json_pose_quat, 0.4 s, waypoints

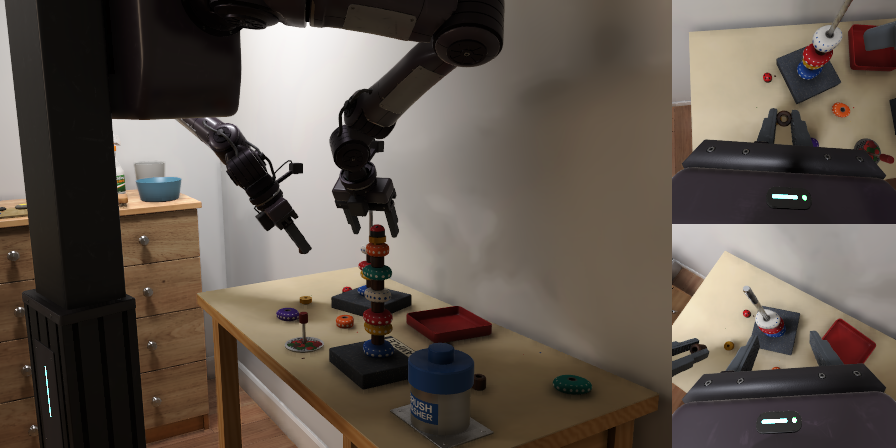R 462 -79 946, 52 20 -83, 36 -93 0, 73. L 405 80 895, 50 -24 -83, -43 -90 1, 19. Base. Camera -467 -968 1214, 67 72 -20, 73 -68 -2
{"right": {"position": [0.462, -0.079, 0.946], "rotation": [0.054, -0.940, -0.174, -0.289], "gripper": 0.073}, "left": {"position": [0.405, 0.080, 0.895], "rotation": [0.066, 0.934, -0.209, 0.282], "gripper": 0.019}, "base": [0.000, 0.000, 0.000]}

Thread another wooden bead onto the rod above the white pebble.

{"right": {"position": [0.478, -0.173, 0.924], "rotation": [0.067, -0.933, -0.226, -0.271]}, "left": {"position": [0.439, 0.038, 0.982], "rotation": [0.061, 0.938, -0.212, 0.268], "gripper": 0.000}}
